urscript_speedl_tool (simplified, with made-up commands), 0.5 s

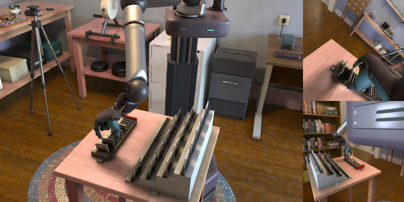R -151 654 840, 0 100 0, -94 0 33, 33, tips 14 13 124, 14 79 125, 6 45 63, -10 43 56, -22 42 51. Base. Camera 720, 1 51 86, 100 -2 0

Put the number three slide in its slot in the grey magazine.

speedl(in_tool([0.063, -0.110, -0.042, -0.01, -0.01, -1.17]), a=5)
rq_move(164)
set_thumb([0.000, 0.002, 0.000])
set_index([0.003, 0.002, 0.000])
set_middle([0.000, -0.002, 0.018])
set_ring([0.000, -0.005, 0.013])
set_little([-0.001, -0.005, 0.009])
set_base([0.000, 0.000, 0.000])
